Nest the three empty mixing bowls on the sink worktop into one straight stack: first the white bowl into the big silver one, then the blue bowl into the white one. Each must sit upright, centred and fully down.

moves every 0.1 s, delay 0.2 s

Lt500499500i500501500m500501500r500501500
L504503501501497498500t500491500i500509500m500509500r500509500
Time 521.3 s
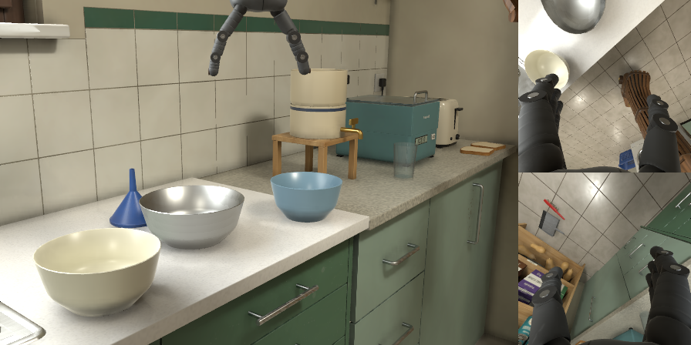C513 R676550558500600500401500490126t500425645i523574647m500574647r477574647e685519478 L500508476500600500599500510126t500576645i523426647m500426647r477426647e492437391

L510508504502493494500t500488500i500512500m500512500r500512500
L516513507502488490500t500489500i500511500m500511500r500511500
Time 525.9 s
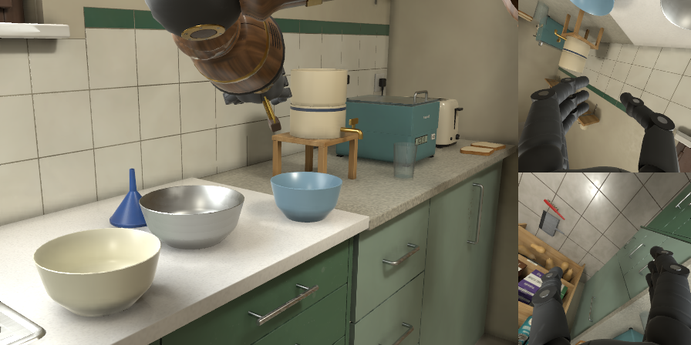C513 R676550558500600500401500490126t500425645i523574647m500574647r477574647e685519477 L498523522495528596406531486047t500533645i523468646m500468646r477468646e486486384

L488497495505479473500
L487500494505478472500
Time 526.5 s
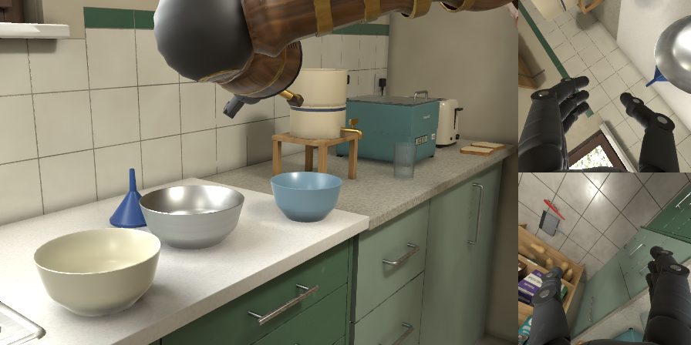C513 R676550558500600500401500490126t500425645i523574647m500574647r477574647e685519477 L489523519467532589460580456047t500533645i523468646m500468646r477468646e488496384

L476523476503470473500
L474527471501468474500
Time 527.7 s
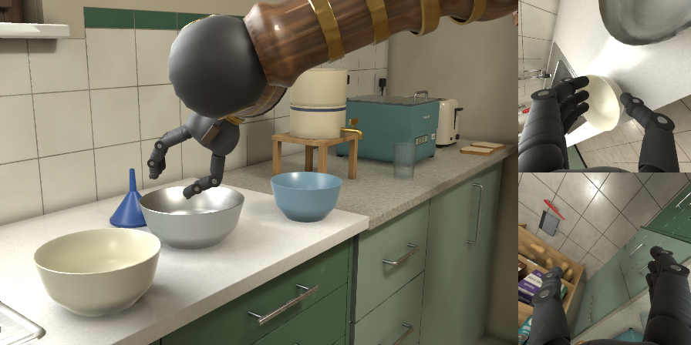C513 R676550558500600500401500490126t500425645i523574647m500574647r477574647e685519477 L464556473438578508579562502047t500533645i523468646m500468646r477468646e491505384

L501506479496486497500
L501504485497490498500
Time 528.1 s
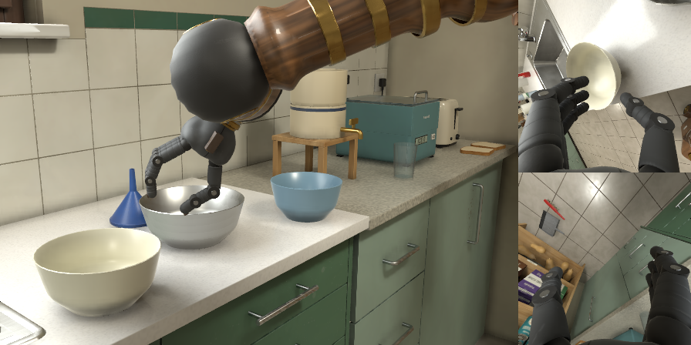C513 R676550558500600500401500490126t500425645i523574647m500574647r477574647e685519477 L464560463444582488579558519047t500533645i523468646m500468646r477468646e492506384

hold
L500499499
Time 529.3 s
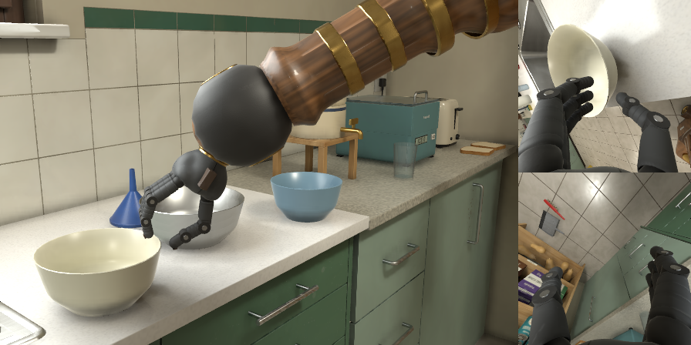C513 R676550558500600500401500490126t500425645i523574647m500574647r477574647e685519477 L461575459445582484579557522032t500526645i523476646m500476646r477476646e497516383

L498507499t500495500i500504500m500504500r500504500
L499503499t500495500i500504500m500504500r500504500
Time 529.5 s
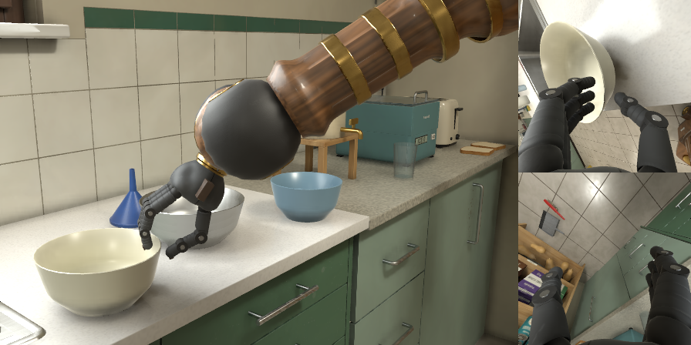C513 R676550558500600500401500490126t500425645i523574647m500574647r477574647e685519477 L460579458445582484579557522027t500523645i523478646m500478646r477478646e499520383

L500501500t500495500i500504500m500504500r500504500
Lt500495500i500504500m500504500r500504500
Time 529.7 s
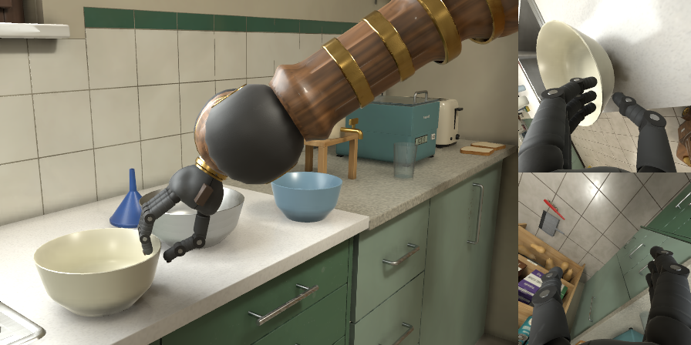C513 R676550558500600500401500490126t500425645i523574647m500574647r477574647e685519477 L460580458445582484579557522023t500521645i523481646m500481646r477481646e500521383

Lt500495500i500505500m500505500r500505500
Lt500495500
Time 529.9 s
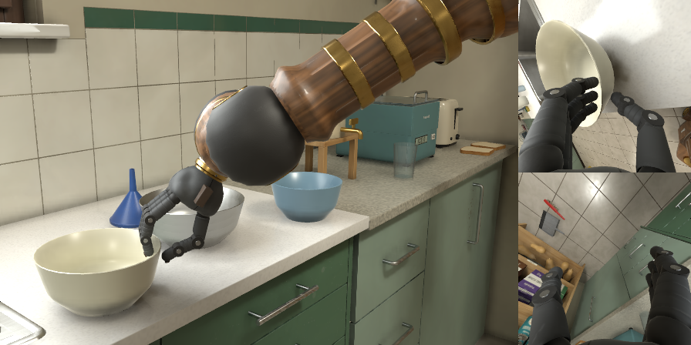C513 R676550558500600500401500490126t500425645i523574647m500574647r477574647e685519477 L460581458445582484579557522018t500518645i523483646m500483646r477483646e500521383

L500500499t500495500i500505500m500505500r500505500
Lt500495500i500505500m500505500r500505500
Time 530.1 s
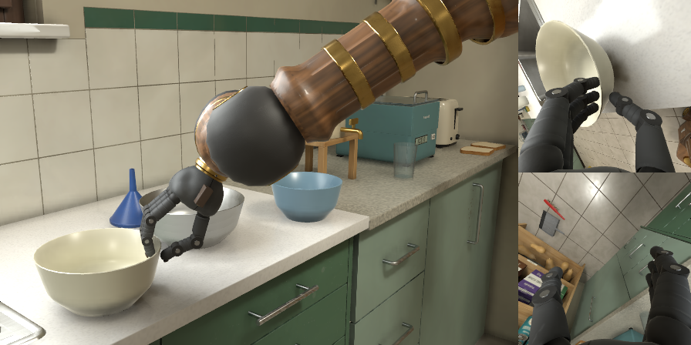C513 R676550558500600500401500490126t500425645i523574647m500574647r477574647e685519477 L460581458445582484579557522012t500515645i523485646m500485646r477485646e500521383

Lt500495500i500505500m500505500r500505500
Lt500495500i500499500m500505500r500501500
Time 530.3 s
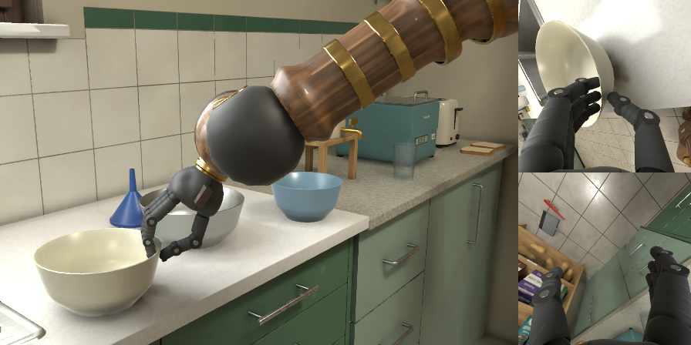C513 R676550558500600500401500490126t500425645i523574647m500574647r477574647e685519477 L460581458445582484579557522007t500513645i523487647m500488646r477488646e500521383

Lt500495500i500499500m500505500r500499500
Lt500498499i500502499m500501499r500502499
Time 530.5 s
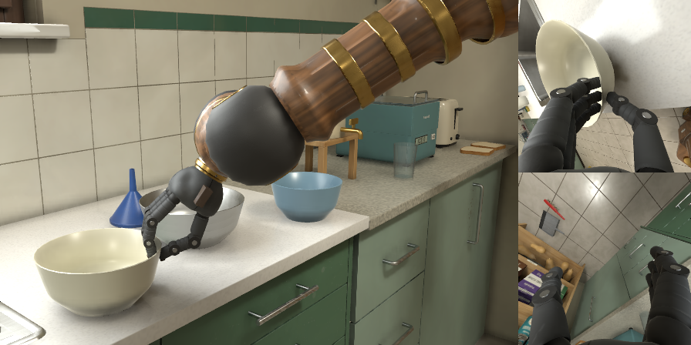C513 R676550558500600500401500490126t500425645i523574647m500574647r477574647e685519477 L460581458445582484579557522002t500510645i523489647m500490647r477489647e500521383

Lt500488494i500509497m500507497r500509497
Lt500478486i500515494m500513493r500516493
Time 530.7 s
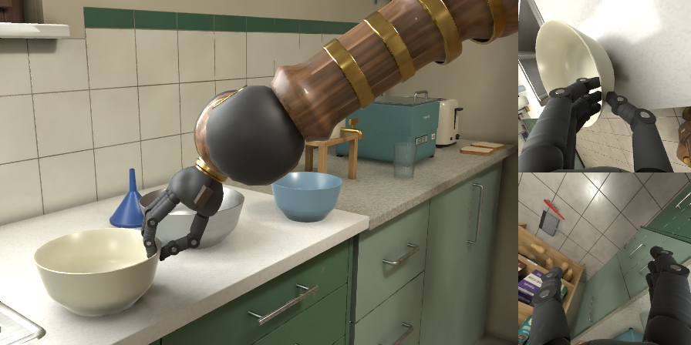C513 R676550558500600500401500490126t500425645i523574647m500574647r477574647e685519477 L460581458445582484579557522000t500509645i523487647m500491647r477488647e500521383

Lt500472482i500518493m500517492r500518492
hold
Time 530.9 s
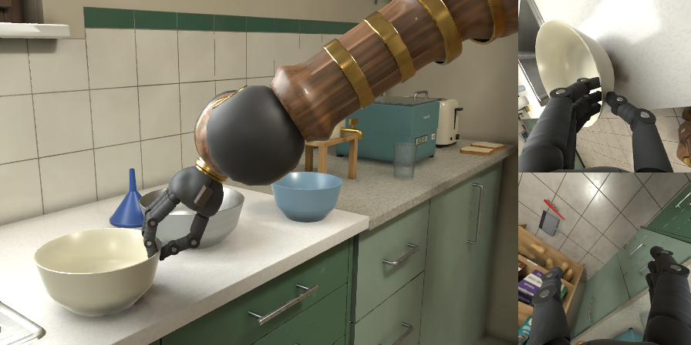C513 R676550558500600500401500490126t500425645i523574647m500574647r477574647e685519477 L460581458445582484579557522000t500508645i523489647m500492647r477490647e500521383

L501496500i500516493
L501488500
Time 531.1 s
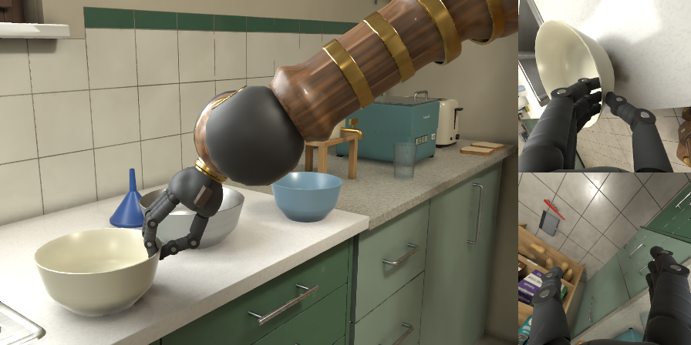C513 R676550558500600500401500490126t500425645i523574647m500574647r477574647e685519477 L460581458445582484579557522000t500507644i523490647m500492646r477491646e500521383

L501478501500501500500
L501469502500504500500
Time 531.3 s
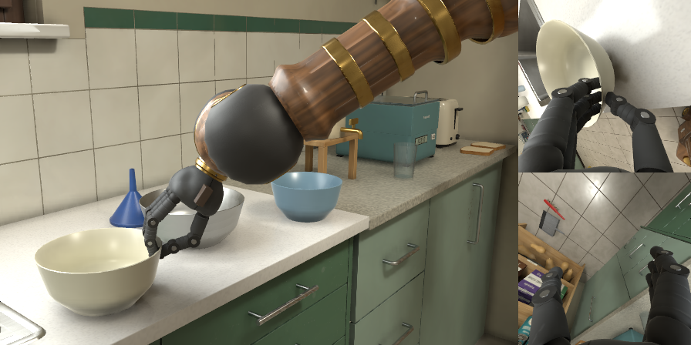C513 R676550558500600500401500490126t500425645i523574647m500574647r477574647e685519477 L460580458445582484579557522000t500507644i523490647m500493646r477491646e500521383

L503462505500507500500
L507457512500512501500t500475484i500518491m500517491r500518491
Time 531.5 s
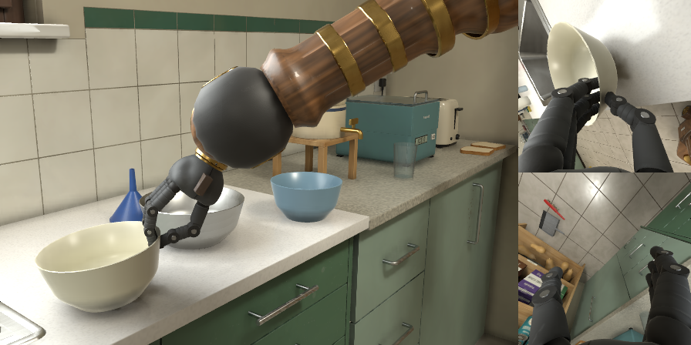C513 R676550558500600500401500490126t500425645i523574647m500574647r477574647e685519477 L460574459445582485579557521000t500507644i523490647m500492647r477490647e497517382

L510456519500516501500
R501500500 L513463526499517500500
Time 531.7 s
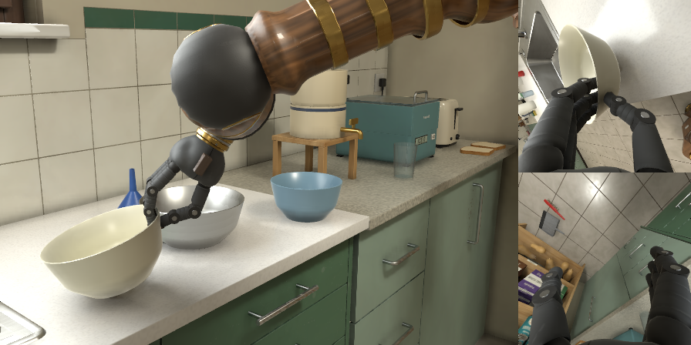C513 R676550558500600500401500490126t500425645i523574647m500574647r477574647e685519477 L461566461444582489581557516000t500506643i523489648m500491647r477490647e492507382

L514471530499517500500
L514478533500517501500
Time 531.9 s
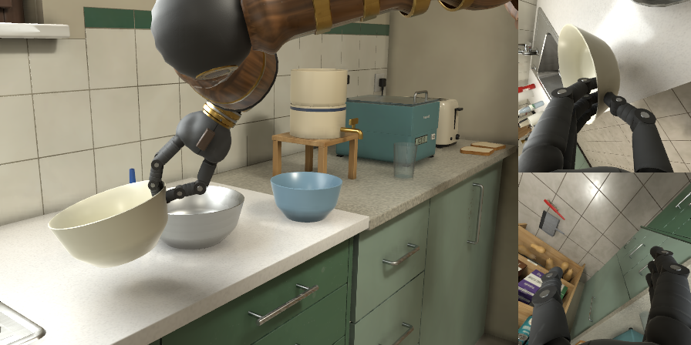C513 R676550558500600500401500490126t500425645i523574647m500574647r477574647e685519477 L463556466443582497582557505000t500506643i523489648m500491647r477490647e488495383

L515483535500517501500
L516487536501517501500t500476486i500519491m500518491r500519491
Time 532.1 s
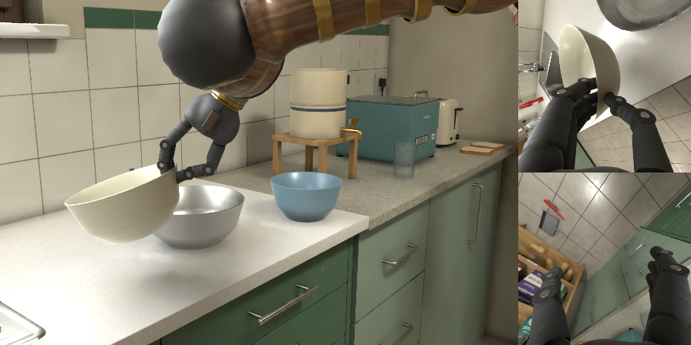C513 R676550558500600500401500490126t500425645i523574647m500574647r477574647e685519477 L466551473443582504582557494000t500506643i523489647m500491647r477490647e489498385

L517488537501518501500
L518490538500518501500
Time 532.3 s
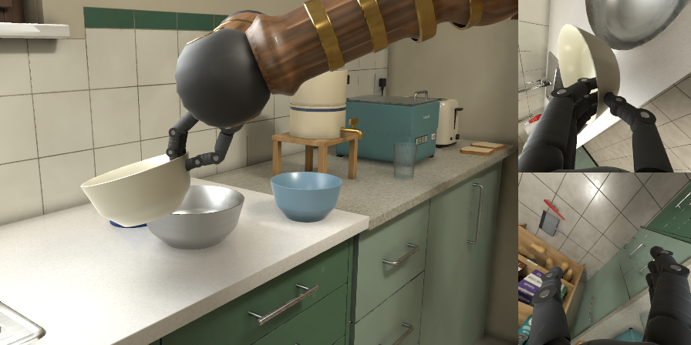C513 R676550558500600500401500490126t500425645i523574647m500574647r477574647e685519477 L470548481445583511581556483000t500506643i523489647m500491647r477490647e492508389

L518493540501517502500
L518496540501515502500
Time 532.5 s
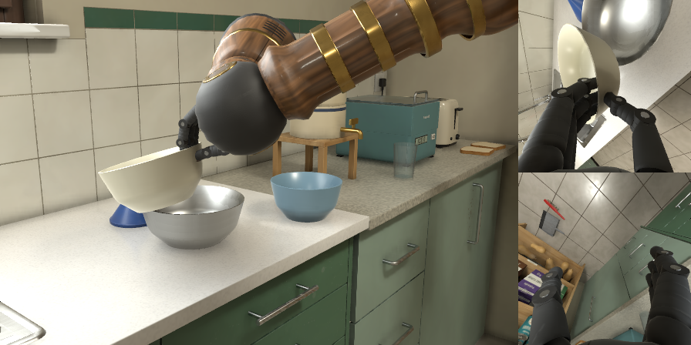C513 R676550558500600500401500490126t500425645i523574647m500574647r477574647e685519477 L474546490447583519578556472000t500506643i523489647m500491647r477490647e497516394

L517497536501513501500
L513498528501509501500
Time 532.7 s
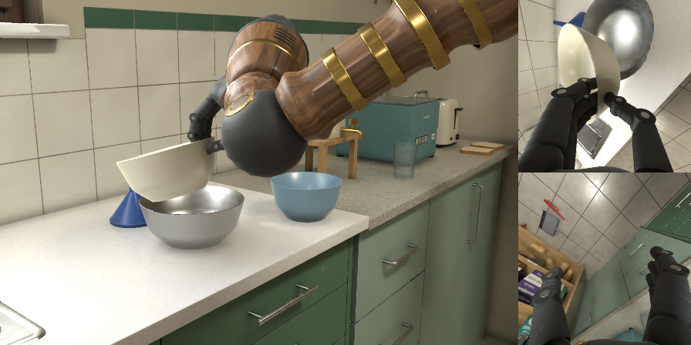C513 R676550558500600500401500490126t500425645i523574647m500574647r477574647e685519477 L478545499450582526573557462000t500506643i523489647m500491647r477490647e502524401

L508499518501505501500
L504499507
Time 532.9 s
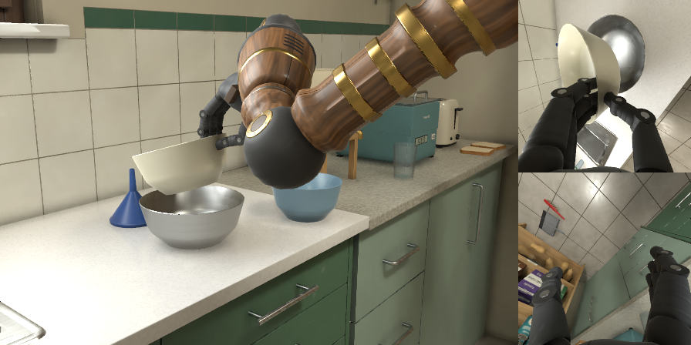C513 R676550558500600500401500490126t500425645i523574647m500574647r477574647e685519477 L481545507452583530570556456000t500506643i523489647m500491647r477490647e509529409

L502498501501501501500
hold
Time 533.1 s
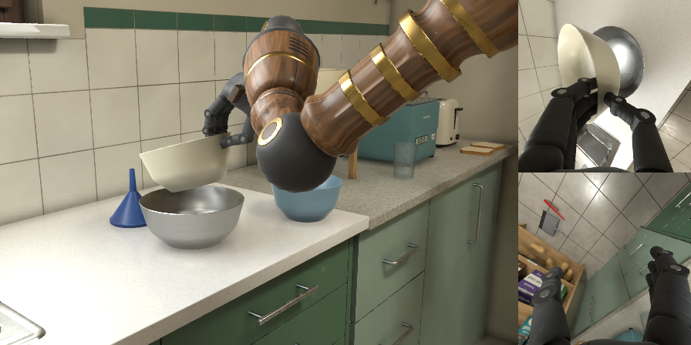C513 R676550559500600500401500490126t500425645i523574647m500574647r477574647e685519477 L483545511453583531569556454000t500506643i523489647m500491647r477490647e512532413

hold
Lt500477487i500520490m500518490r500520490
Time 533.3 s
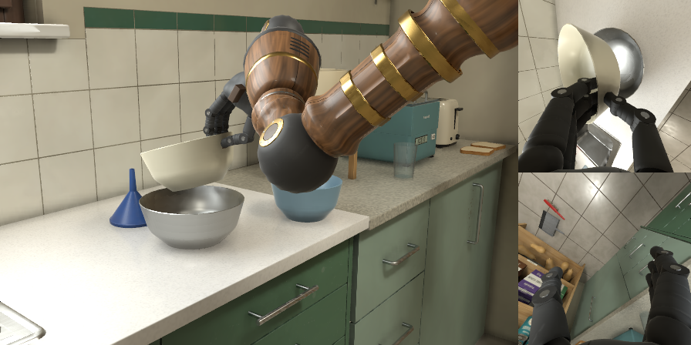C513 R676550558500600500401500490126t500425645i523574647m500574647r477574647e685519477 L483545511453582532568557454000t500506643i523489647m500491647r477490647e513532414

hold
L501498499
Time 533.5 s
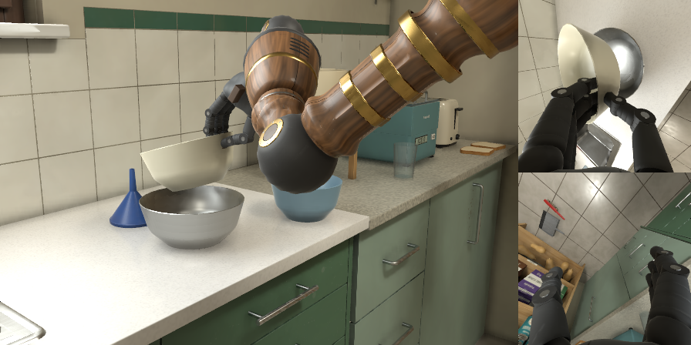C513 R676550558500600500401500490126t500425645i523574647m500574647r477574647e685519477 L483545511453582532568557454000t500506643i523489647m500491647r477490647e513532414

L500497498
L500497498501500501500
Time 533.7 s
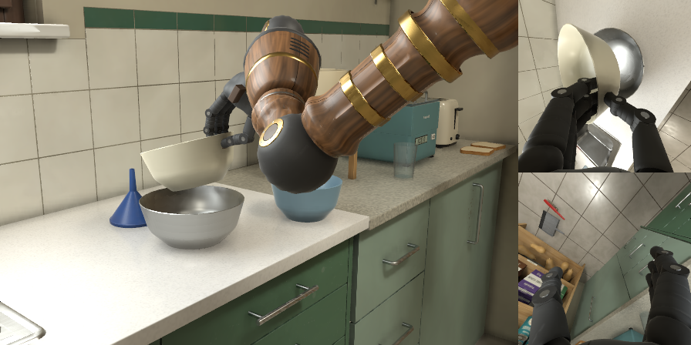C513 R676550558500600500401500490126t500425645i523574647m500574647r477574647e685519478 L483545511453582532568557454000t500507643i523489647m500491647r477490647e513532414

hold
hold
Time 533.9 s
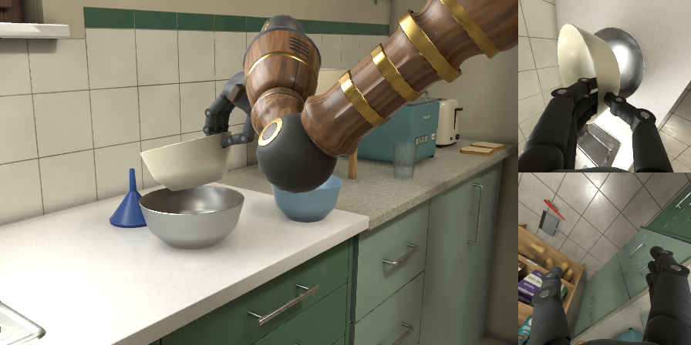C513 R676550558500600500401500490126t500425645i523574647m500574647r477574647e685519478 L483544510453582532568557454000t500507643i523489647m500491647r477490647e512532414

L500509500
L500520500
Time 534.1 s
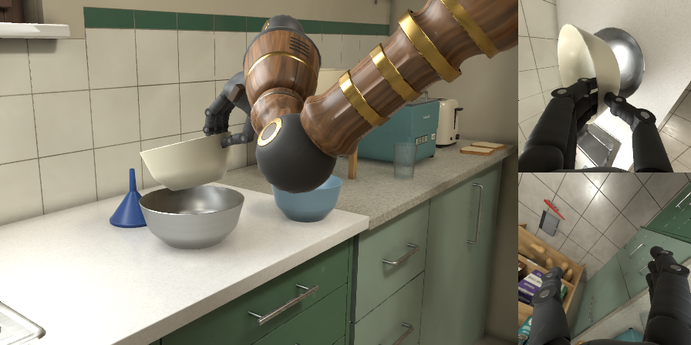C513 R676550558500600500401500490126t500425645i523574647m500574647r477574647e685519478 L483544510453582532568557454000t500507643i523489647m500491647r477490647e512532413

L500528500498500497500
L499531500495500493500
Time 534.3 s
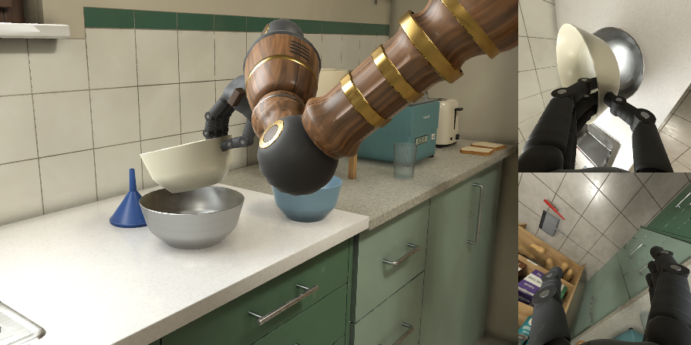C513 R676550558500600500401500490126t500425645i523574647m500574647r477574647e685519478 L483548511453582532568557454000t500507643i523489647m500491647r477490647e513532413

L499528501493500490500
L499522501492500488500
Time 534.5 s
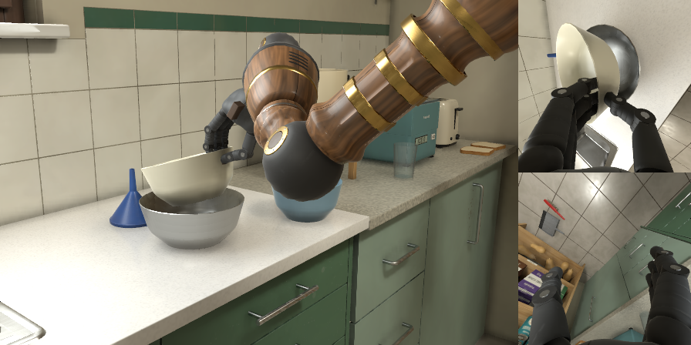C513 R676550558500600500401500490126t500425645i523574647m500574647r477574647e685519478 L483555511456585530570553452000t500507643i523489647m500491647r477490647e514534412

L499515500493500490500
L500511500495500492500t500478488
